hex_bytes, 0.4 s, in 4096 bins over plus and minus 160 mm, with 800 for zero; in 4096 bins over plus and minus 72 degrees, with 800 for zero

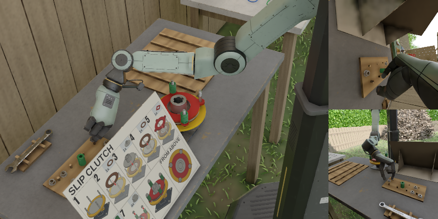R -305 1084 1041, -57 82 0, 0 0 -100, 16, tips 19 32 149, 20 81 150, 8 52 90, -13 49 80. Base. Camera 1149, -4 69 72, 100 6 0

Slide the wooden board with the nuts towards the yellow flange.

80880781880080B805DC9800800800800800800800800800800800800800800800
